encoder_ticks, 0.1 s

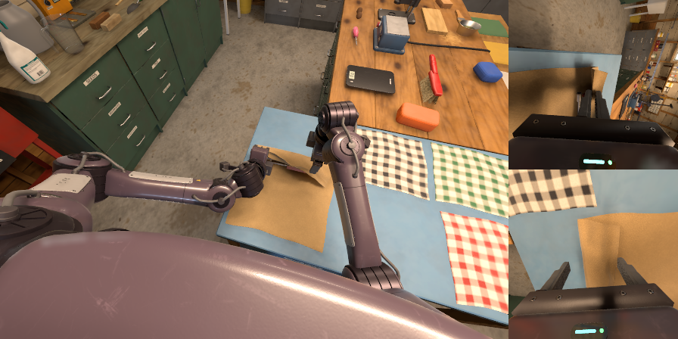R joints 19 -3 -22 96 2 -106 -68, 536 -70 973, 17 0 -99, -99 2 -17, 90. L joints 39 43 -90 111 35 -63 -34, 520 97 936, 82 -1 -58, 58 -1 82, 7. Torso joints 822. Base. Camera 121 19 1518, 50 14 -86, 27 -96 0
2270,2012,1800,3136,2065,846,1269,90,2496,2534,1029,3314,2451,1329,1664,7,822,0,0,2048

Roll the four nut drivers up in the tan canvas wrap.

2270,2012,1800,3136,2065,846,1269,90,2495,2534,1030,3314,2449,1328,1665,4,822,0,0,2048
